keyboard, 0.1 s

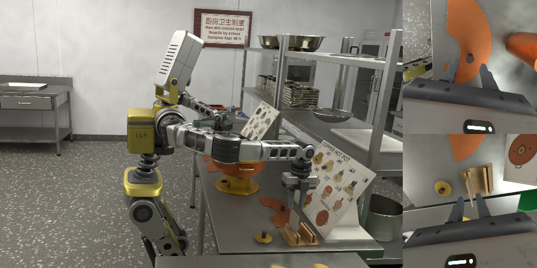R 363 554 1090, 0 100 0, 99 0 15, 28. L 123 620 1842, 0 100 0, 99 0 12, 48. Base. Camera 690, 1 27 96, 100 -5 0

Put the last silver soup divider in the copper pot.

R> f8
